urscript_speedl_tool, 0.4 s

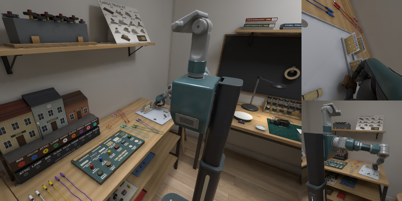R 100 638 1317, -2 96 26, -100 0 -6, 14, tips 18 27 107, 18 66 108, 6 44 64, -10 43 57, -22 42 52. Base. Camera 680, 1 40 91, 100 -2 0

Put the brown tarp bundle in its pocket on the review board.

speedl(in_tool([0.124, 0.094, -0.047, 0.05, 0.02, 0.15]), a=5)
rq_move(255)
set_thumb([0.000, 0.000, 0.000])
set_index([0.000, 0.000, 0.000])
set_middle([0.000, 0.000, 0.000])
set_ring([0.000, 0.000, 0.000])
set_little([0.000, 0.000, 0.000])
set_base([0.000, 0.000, 0.000])
